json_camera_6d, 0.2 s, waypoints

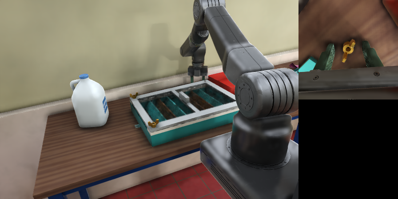R 295 -83 1258, 9 89 45, 94 6 -32, 52. Base. Camera 533, -9 -89 -45
{"arm": {"position": [0.295, -0.083, 1.258], "rotation": [0.315, -0.451, 0.835, 0.944, 0.063, -0.323], "gripper": 0.052}, "base": [0.000, 0.000, 0.000]}

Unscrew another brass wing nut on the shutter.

{"arm": {"position": [0.294, -0.089, 1.255], "rotation": [0.315, -0.451, 0.835, 0.944, 0.063, -0.323], "gripper": 0.052}, "base": [0.000, 0.000, 0.000]}
